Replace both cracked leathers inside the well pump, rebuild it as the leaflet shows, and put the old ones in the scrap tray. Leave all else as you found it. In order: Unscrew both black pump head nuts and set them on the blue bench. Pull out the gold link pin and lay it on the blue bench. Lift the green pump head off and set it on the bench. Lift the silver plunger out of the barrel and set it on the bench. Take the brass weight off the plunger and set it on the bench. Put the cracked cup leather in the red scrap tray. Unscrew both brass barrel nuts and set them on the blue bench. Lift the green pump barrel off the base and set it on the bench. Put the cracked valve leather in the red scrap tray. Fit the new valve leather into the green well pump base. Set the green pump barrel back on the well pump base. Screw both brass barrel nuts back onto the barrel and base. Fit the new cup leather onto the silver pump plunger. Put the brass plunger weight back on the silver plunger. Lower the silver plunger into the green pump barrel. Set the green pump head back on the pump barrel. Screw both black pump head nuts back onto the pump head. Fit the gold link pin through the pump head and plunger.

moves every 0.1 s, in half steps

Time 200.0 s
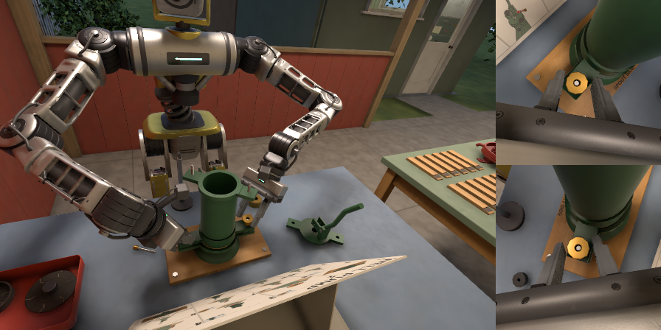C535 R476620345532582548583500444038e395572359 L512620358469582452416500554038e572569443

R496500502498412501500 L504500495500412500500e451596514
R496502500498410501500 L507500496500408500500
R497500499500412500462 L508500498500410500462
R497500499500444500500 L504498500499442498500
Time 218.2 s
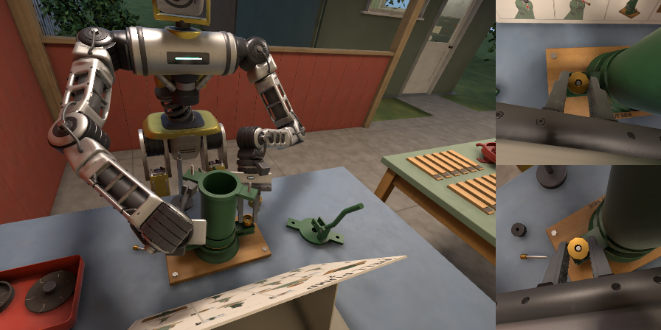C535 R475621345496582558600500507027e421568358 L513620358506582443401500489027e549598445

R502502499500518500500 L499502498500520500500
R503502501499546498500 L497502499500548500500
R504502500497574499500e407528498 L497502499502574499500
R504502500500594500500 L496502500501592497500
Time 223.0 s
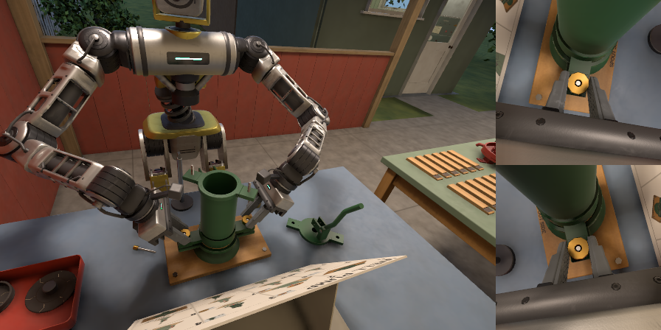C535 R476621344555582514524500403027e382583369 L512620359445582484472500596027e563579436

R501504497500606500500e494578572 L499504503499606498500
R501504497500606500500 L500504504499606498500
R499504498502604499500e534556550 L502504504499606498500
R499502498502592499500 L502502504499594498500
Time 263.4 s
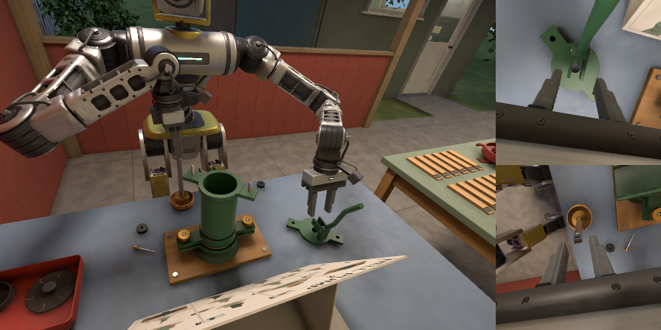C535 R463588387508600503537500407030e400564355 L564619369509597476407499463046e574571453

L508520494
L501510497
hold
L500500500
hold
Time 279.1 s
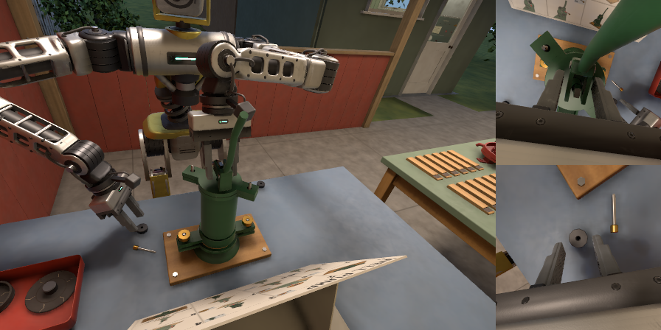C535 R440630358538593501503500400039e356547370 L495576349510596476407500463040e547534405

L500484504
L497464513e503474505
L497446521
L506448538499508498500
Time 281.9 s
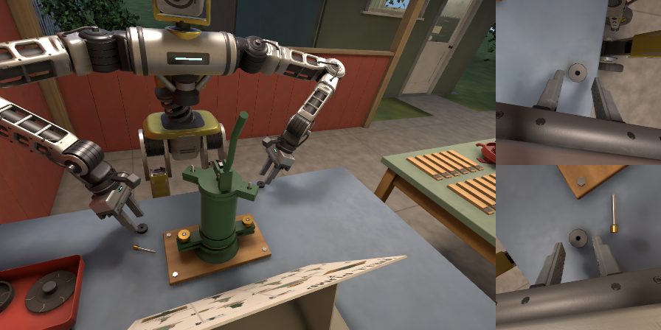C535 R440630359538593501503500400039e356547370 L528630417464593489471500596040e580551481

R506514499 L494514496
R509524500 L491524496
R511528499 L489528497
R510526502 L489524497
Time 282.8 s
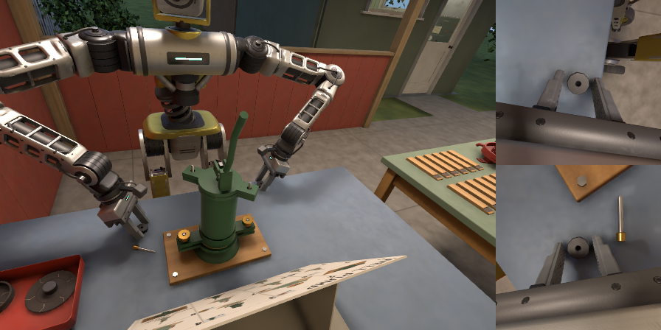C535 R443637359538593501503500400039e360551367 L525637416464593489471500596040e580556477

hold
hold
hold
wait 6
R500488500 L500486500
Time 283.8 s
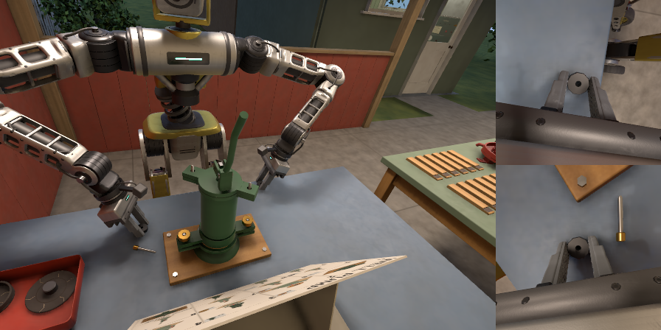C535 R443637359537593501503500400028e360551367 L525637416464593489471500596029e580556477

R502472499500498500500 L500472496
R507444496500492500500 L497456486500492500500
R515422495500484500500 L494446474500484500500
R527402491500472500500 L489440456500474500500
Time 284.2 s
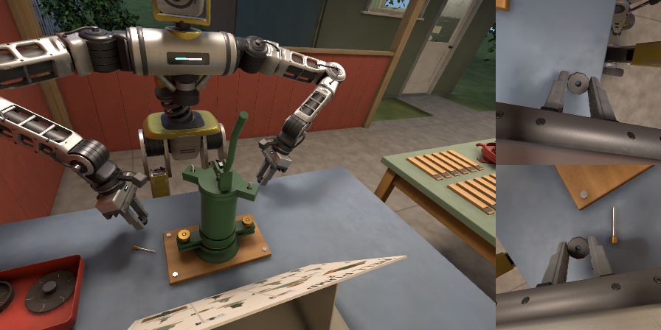C535 R445626358537593503509499400028e359547367 L525629413465593487465500594029e580553478

R535390489501462502500 L484434438500462500500e504496464
R537382490503458501500 L482424421500452500500e504496446
R537382490502458499500 L481414411500446500500e503496431
R539384489500458500500 L481408409500444500500e498494418
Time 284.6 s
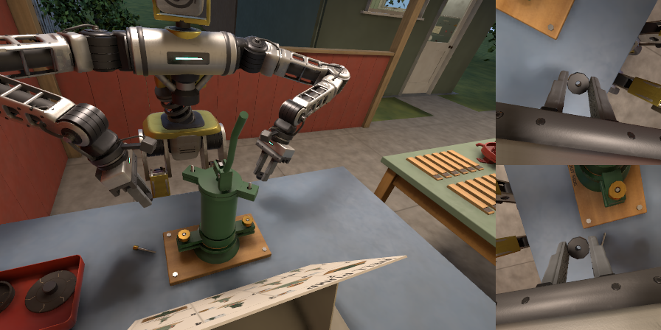C535 R452602356535593514537500407028e364538364 L521613398471593477437500577029e581553467

R542384490500454500500e553454473 L481408409500444500500
R550388492500448500500e568452470 L481408409498442501500
R559396497500446500500e583456469 L481408409498440501500
R572418506500454500500e593466471 L482410408500438500500
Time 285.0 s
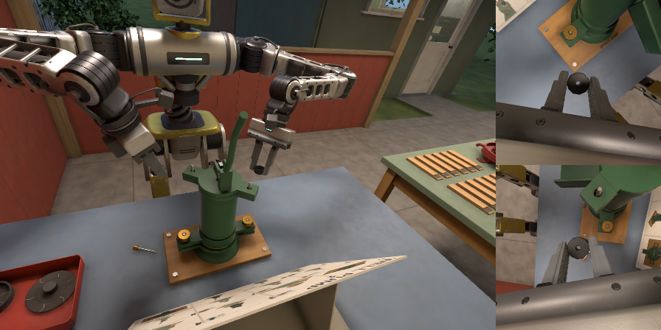C535 R463578354527593525569500427028e378529357 L517593378484593466410500544029e578549446

R581440510500466500500e594474477 L483414410500436500500
R571472511500476500500e579486484 L483424419498436501500
R553498511501482497500e560496490 L484434425498440501500
R529518508501490497500 L482444421500454500500
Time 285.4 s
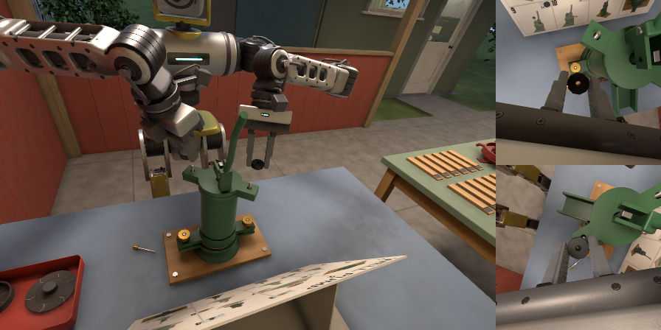C535 R477570356521593531582500443028e395525354 L514576360500593463400500500029e568541425

R511526503 L481454420500470500500
R502518499 L484476434497478499500
R502506499 L490496454497482499500
L494516476
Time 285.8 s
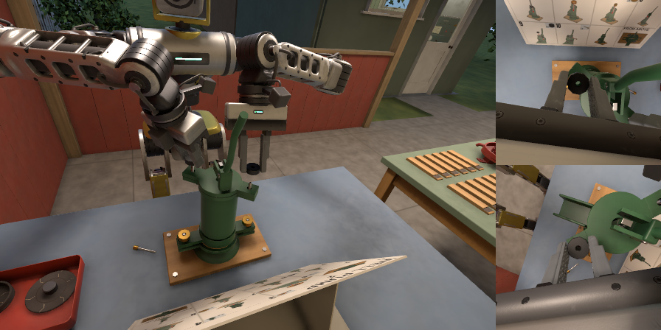C535 R479574357521593531583500444028e396526353 L510570346508593463402500480029e558537414

L496524493
L498520501500500500500
hold
hold
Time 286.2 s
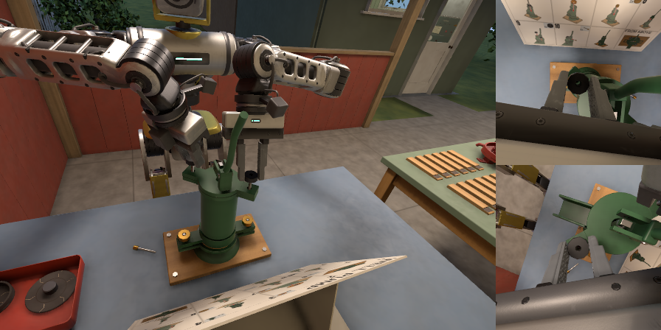C535 R479574357521593531583500444028e396526353 L510574345508593463402500479029e557539413

hold
R500504500 L500502500
R498508501 L500506500
R498510501 L502512499
R500510500 L501512502
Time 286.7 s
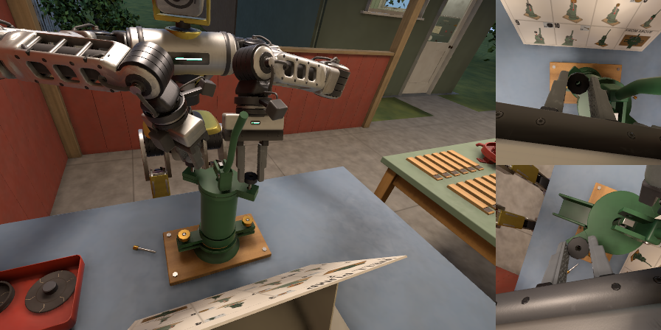C535 R479575357521593531583500444028e396527353 L510575345508593463402500479029e558539413

R500512500 L501512502
R500512500 L500514500
R500510500 L499510498
R500508500 L500508500
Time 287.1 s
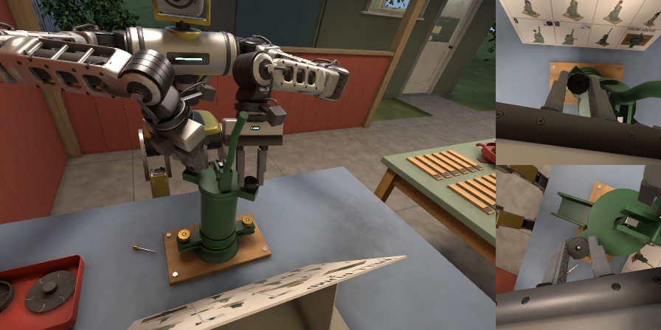C535 R479578357521593531583500444028e396528353 L510578345508593463402500479029e558541413

R500506500
hold
hold
R500502500500530500500 L497502499500530500500
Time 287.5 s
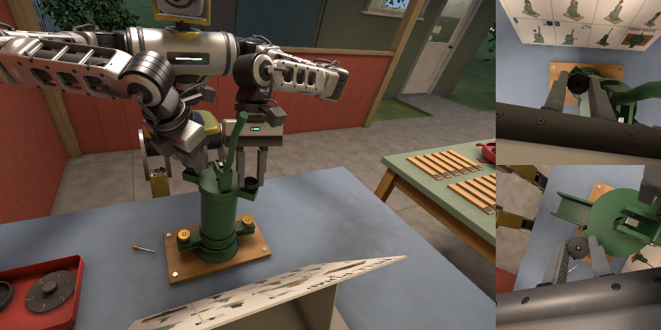C535 R479578357522593531582500442028e396529353 L510578345507593463402500481029e558541413

R501502497501560502500 L498500501500560500500
R501502497501586502500e459476512 L496500502500586500500
R501502497500600500500 L496500502500600500500
R501502497501604502500e478450518 L496500502500604500500
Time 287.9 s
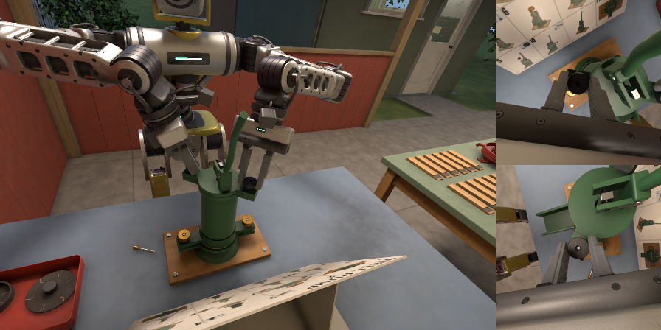C535 R479578356536593511530500404028e388524355 L509578346483593466410500545029e563544418

R501502497501602502500 L496500502500602500500
R500502496501600502500 L498500501500600500500
R498502496501596502500e524452512 L499500503500598500500e481500480
R499502498500596500500 L499500503500596500500
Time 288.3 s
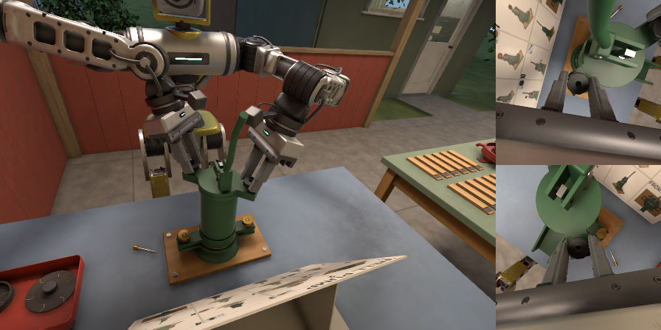C535 R479578356534593484459500409028e389514358 L509578346465593486463500593029e561545417

R499502498500600500500 L499500503500598500500
R499502498503602501500e566458511 L501500502500602500500
R497502499502604499500 L501500502500604500500
R497502499500604500500 L503500501499602498500
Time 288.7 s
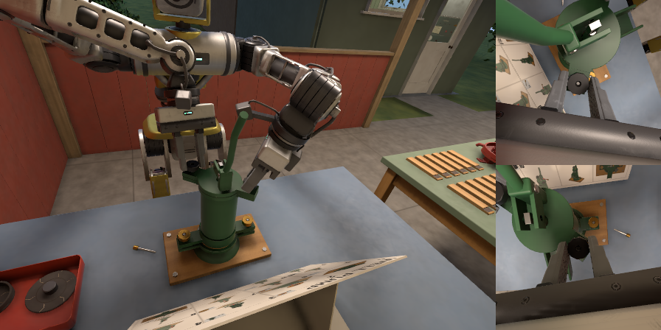C535 R479578355514593465408500461028e402504361 L509578347465593514537500593029e551544408

R497502499502586499500e564480512 L503500501499582498500
R498502501502560499500 L502500499500558500500
R500502500500532500500 L502500499499532498500
L502500499499512498500
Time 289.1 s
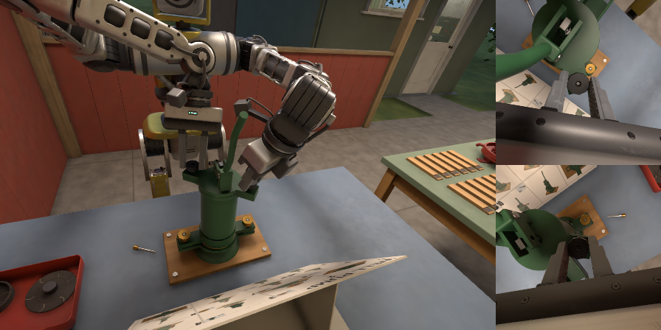C535 R478578355500592462400500498028e412501363 L509578347472593526568500573029e541541402

R500502500502502499500
hold
R500502500500500500510 L501500497500500500510
L501500497500500500509
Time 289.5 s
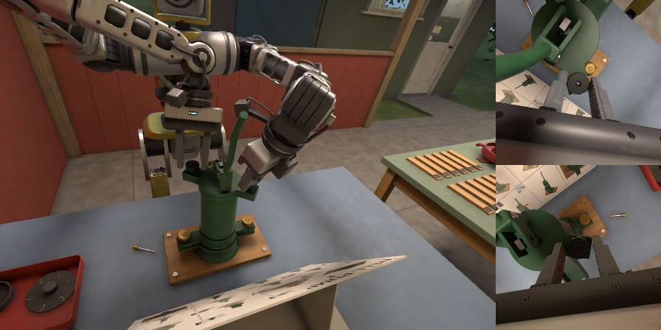C535 R478578355500592462400500499038e412501363 L509578347472592526568500573039e541541402

hold
L500500500499500498500
R501498502502496499500 L498500501499498498500
R503500501502462499500 L500502500500462500500
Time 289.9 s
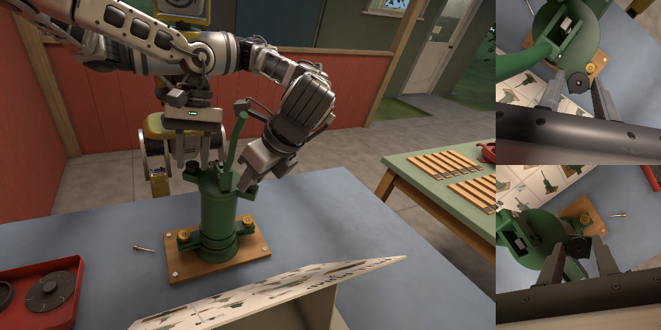C535 R479578356502593463400500494038e412502363 L509578347472593525566500575038e541540402

R502500499500418500500e438516489 L499502498500418500500e564516537
R503500501500394500500 L501500497500394500500
R502498504500390500500 L499498498500390500500
R501500502500394500500e431538488 L498500496501394502500
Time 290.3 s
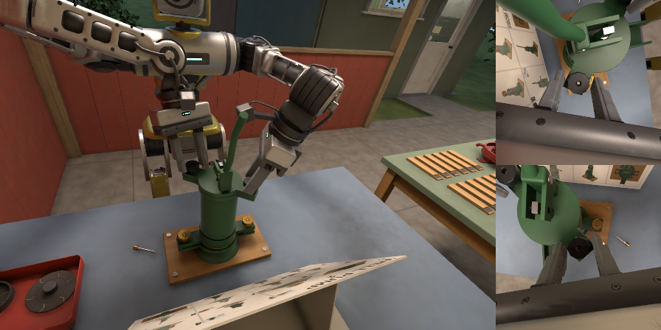C535 R479578356527593474431500428038e397508359 L509578346463593498496500600038e554544411

R501502502500400500500 L501500497501400502500
R501502502500404500500 L502500499500404500500e535498534
R504500503500404500500e471566483 L502502499500404500500
R501498502500404500500e484590477 L501500497501404502500
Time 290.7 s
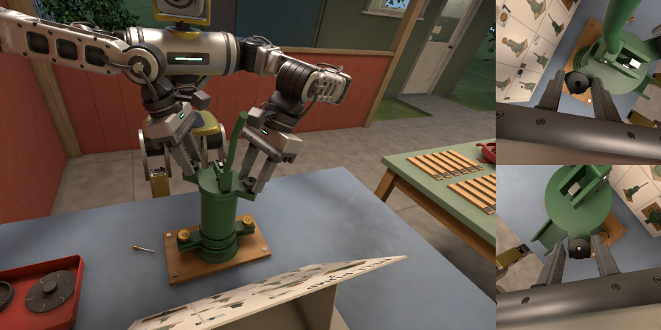C535 R480578356537593499495500400038e388518357 L509578346473593474432501573038e562545418

R499500503500402500500e501606475 L503500496501402502500
R498502501499396498500e523596479 L504500498501396502500
R499502503499394498500 L502500499500394500500
R499502503497398499500 L502500499500398500500
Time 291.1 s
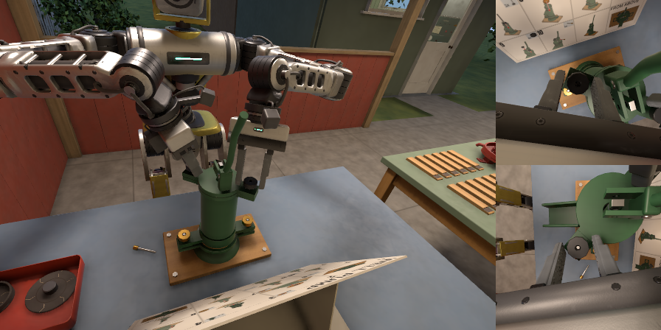C535 R479578357529593525565500424038e391536353 L510578345498593463400501506038e562541417

R499500503498420501462 L503498501500420500462
R500500500500458500500 L503500501498458501500
R500500500
L498500501501500502500
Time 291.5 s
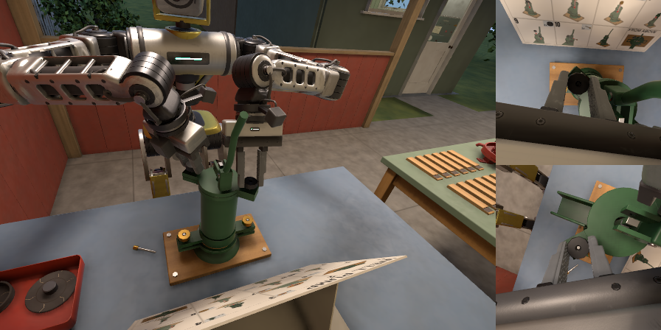C535 R479578357521593531583500444028e397538352 L510578345508592463402500479029e558540414

R500500500500514500500 L498500501501514502500
R502500499500542500500 L498500501501542502500
R502500499498570501500 L498500501501570502500e525502523
R503500496498592501500e457484508 L496500502500592500500
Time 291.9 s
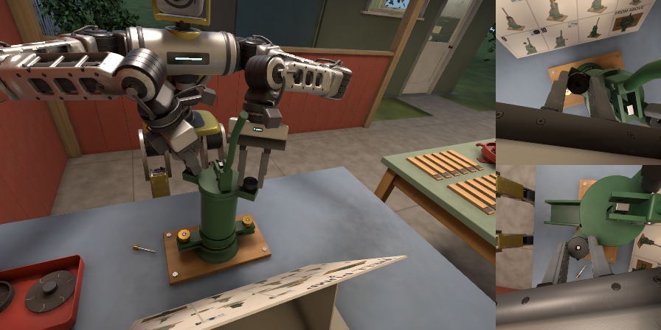C535 R479578357530593521557500418028e392537352 L510578345494593463401500516029e561541416

R503500496500604500500 L496500502500604500500
R501500497500606500500e475472508 L496500502500606500500
R501500497500604500500 L497500504502604499500
R501500497500604500500 L499500503502604499500
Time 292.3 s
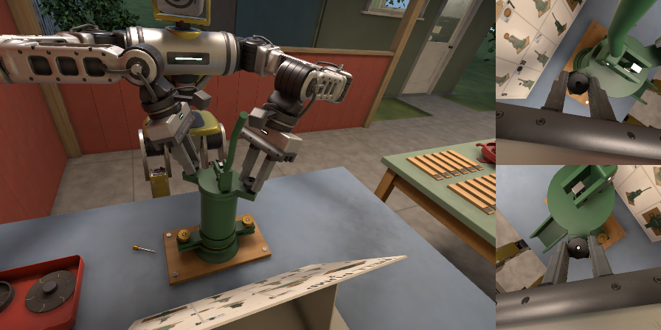C535 R479578356537593494484500401027e387532354 L509578346470593478440500580029e563544418

R499500498500604500500 L499500503500604500500
R498500496500604500500 L499500503500604500500
R498500496500606500500e559468497 L501500502500606500500
R499500498500608500500 L501500502500608500500
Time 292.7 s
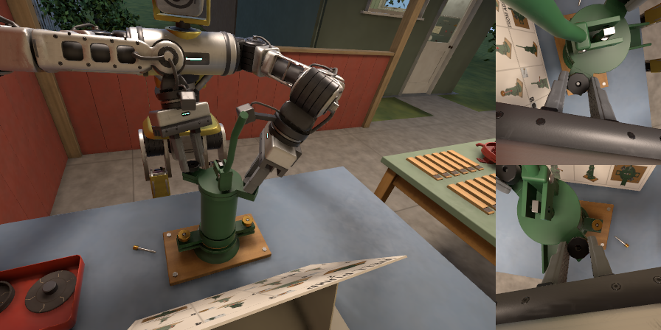C535 R479578356522593469419500441027e395526353 L509578347463593506514500599029e555544411

R499500498500608500500 L503500501499606498500
R497500499500590500500e564482503 L503500501499588498500
R499500498500564500510 L502500499500564500510
R500500500502538499500 L502500499500536500509
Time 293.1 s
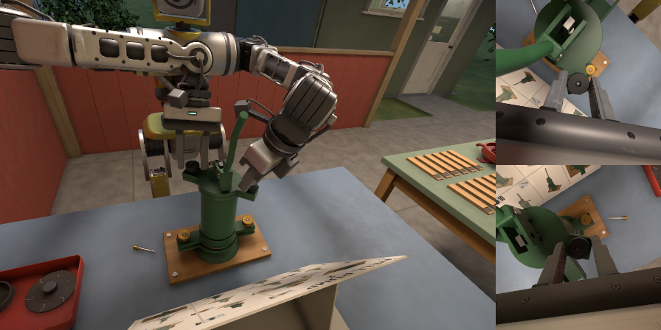C535 R479578355502593462400500495037e409522354 L509578347471592525566500575039e542541402

L502500499499514498500
hold
hold
R500500500500470500500 L499500498498470501500e527502513
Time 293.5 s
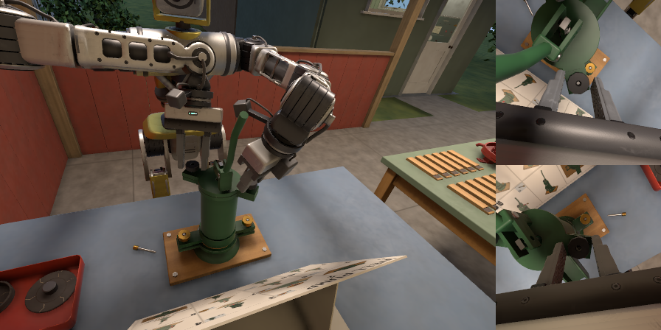C535 R479578355502593463400500496037e410522354 L509578347472593525567500575038e541541402

R502500499500426500500 L498500496498426501500
R503500501500396500500 L501500497500396500500
R502502504500386500500e422522502 L499500498500386500500e572518553
R501500502500388500500 L499500498501388502500
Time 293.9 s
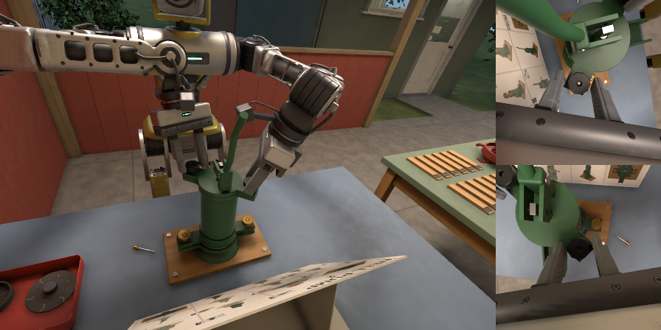C535 R479578356526593474429500429037e396526353 L509578346463593499498501600038e554544410

R501500502500392500500 L501500497501392502500
R501500502500396500500 L503500496501394502500e535498534
R501500502500396500500 L501500497501396502500
R501500502500396500500 L502500499501396502500
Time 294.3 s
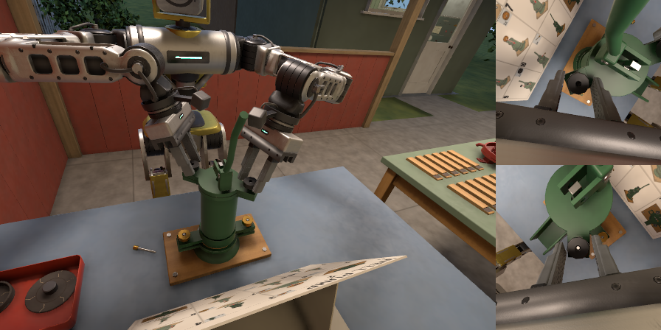C535 R479578356537593500499500400037e387531354 L509578346474593473429500570038e563544418

R501502502500394500500e512542494 L502502499501396502500
R499500503499392498500 L504500498500394500500e493480490
R499500503499394498500 L504498498500396500500
R499500503499402498462 L502498499500400500462
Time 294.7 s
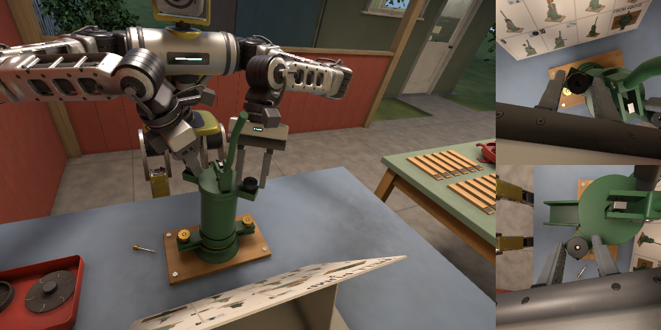C535 R479578357527593526569500427037e392538352 L510578346500593462400501502033e561541417

R499502503500432500500 L503500501501430502500
R500500500498470501500 L500500500501470502500
hold
hold
